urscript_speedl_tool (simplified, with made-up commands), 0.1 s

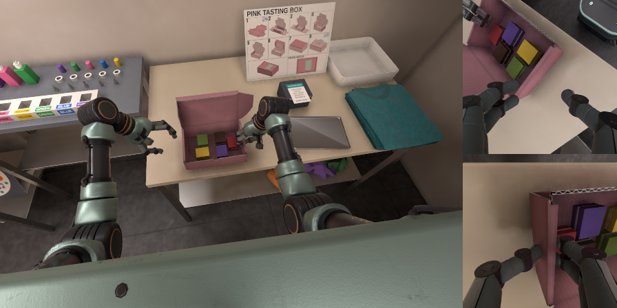R 53 697 451, -31 95 11, -94 -29 -17, 2, tips 0 -4 139, 12 14 147, -12 15 147. L -230 617 397, 46 87 19, -61 46 -65, 56, tips 0 37 146, 12 -35 147, -12 -36 147. Base. Camera 747, 0 87 49, 100 0 0

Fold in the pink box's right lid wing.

right: speedl(in_tool([0.000, 0.000, 0.000, 0.00, 0.00, 0.00]), a=5)
right: rq_move(255)
right: set_thumb([0.000, 0.000, 0.000])
right: set_index([0.000, 0.000, 0.000])
right: set_middle([0.000, 0.000, 0.000])
left: speedl(in_tool([0.000, 0.000, 0.000, 0.01, -0.01, 0.07]), a=5)
left: rq_move(143)
left: set_thumb([0.000, 0.000, 0.000])
left: set_index([0.000, 0.000, 0.000])
left: set_middle([0.000, 0.000, 0.000])
set_base([0.000, 0.000, 0.00])
